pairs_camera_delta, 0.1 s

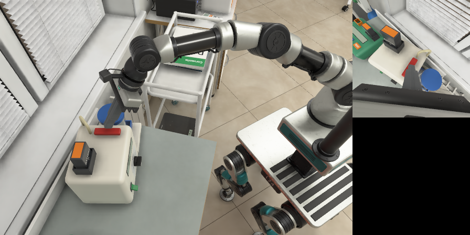R -213 20 836, -48 68 56, -41 -73 54, 0. Camera 1808, -1 -59 -81

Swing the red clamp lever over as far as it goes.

position x=+10 y=+33 z=-23 rotation rx=+0.0 ry=-0.1 rz=-0.1
